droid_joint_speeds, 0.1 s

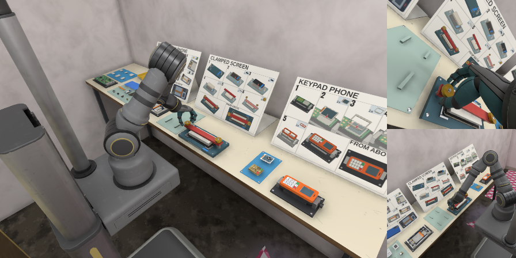R joints 30 39 64 131 77 -54 -60, 424 141 64, 0 -1 -100, 97 -24 0, 38, tips 13 14 104, 20 65 105, 5 65 105. Torso joints 566. Base. Camera -132 -576 680, 51 62 -59, 73 -68 -9

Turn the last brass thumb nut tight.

[0.74, -0.16, -0.05, 0.05, -0.67, 1.75, -1.60, 0.53, 0.000, 0.000, 0.000, 0.000, 0.000, 0.000, 0.000, 0.000, 0.000, -0.001, 0.000, 0.000, 0.00]
